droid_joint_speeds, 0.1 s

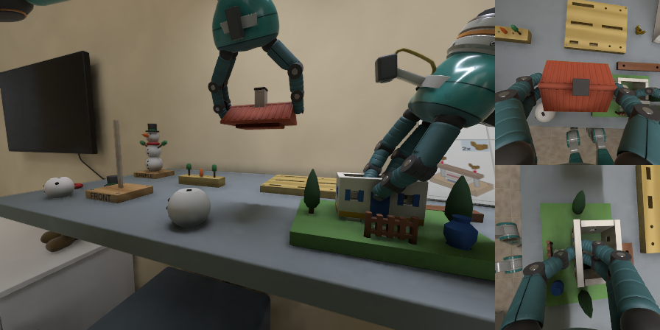R joints 80 62 -30 128 84 -86 84, 455 -90 68, 19 44 -88, 98 -15 14, 3, tips 0 -10 145, 12 11 146, -12 9 146. L joints 125 63 -63 121 -97 91 -11, 511 74 176, 47 -11 -87, -13 -99 5, 102, tips 0 61 146, 12 -58 147, -12 -58 146. Torso joints 338. Base. Camera 180 20 122, 97 22 -11, 22 -98 0

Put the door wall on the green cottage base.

[-0.05, 0.00, -0.01, 0.02, -0.04, 0.03, -0.01, 1.00, 0.000, 0.000, 0.000, 0.000, 0.000, 0.000, 0.000, 0.000, 0.000, 0.00, 0.00, 0.00, 0.00, 0.00, 0.00, 0.00, 0.31, 0.000, 0.000, 0.000, 0.000, 0.000, 0.000, 0.000, 0.000, 0.000, 0.000, 0.000, 0.000, 0.00]
